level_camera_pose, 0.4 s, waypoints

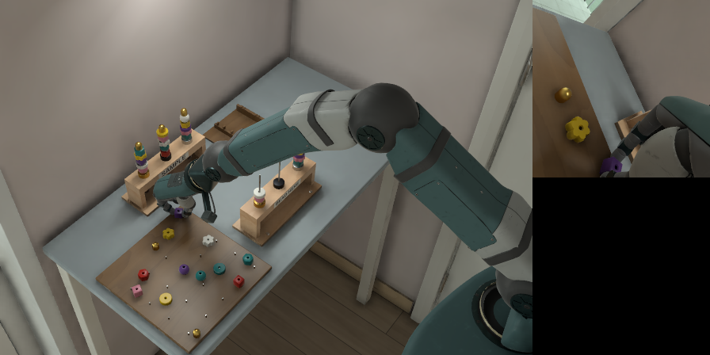R -167 1065 867, 5 98 18, -97 0 25, 4, tips 15 33 124, 16 60 125, 6 44 69. Base. Camera 1090, 1 74 67, 100 -2 0
R458766467505598518403500525004t500500500i500500500m500500500 B500500500

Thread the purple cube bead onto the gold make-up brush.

R463756466504598518403500525000t500504499i501496499m500500499
